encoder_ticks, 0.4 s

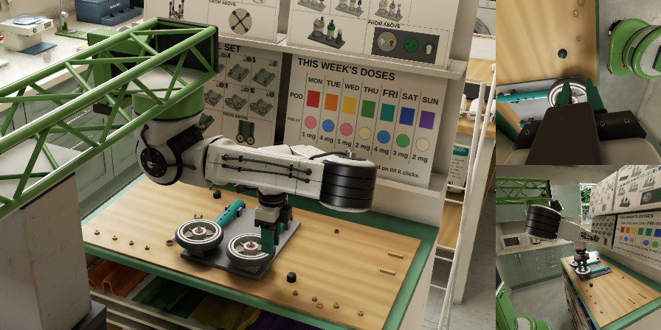R joints 96 95 -112 138 -103 71 -49, 535 -138 129, 0 0 -100, -100 -5 0, 30. Torso joints 503. Base. Camera -693 -661 1059, 80 38 -47, 43 -90 1
3135,3132,778,3618,878,2860,1485,30,503,0,0,2048

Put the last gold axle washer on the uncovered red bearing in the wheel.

3308,3156,787,3488,946,2831,1564,30,504,0,0,2048
